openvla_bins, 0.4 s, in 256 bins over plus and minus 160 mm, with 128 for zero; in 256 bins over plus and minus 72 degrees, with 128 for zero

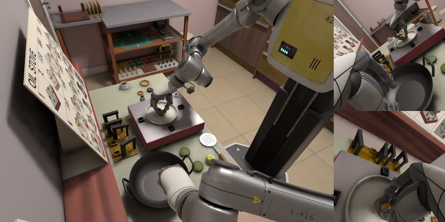R -22 -3 885, -1 72 70, -100 6 -7, 7, tips 16 38 134, 26 62 135, 6 60 135, -11 46 60. L 21 219 553, -10 58 81, 42 76 -49, 26, tips 15 -30 134, 25 -71 135, 7 -72 135, -11 -43 71. Base. Camera 699, 1 -72 -69

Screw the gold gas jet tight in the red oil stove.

128 128 129 128 116 116 28 128 119 130 129 134 129 128 133 129 128 128 128 128 128 128 128 128 128 64 128 128 128 128 128 128 128 128 128 128 128 128 128 128 128
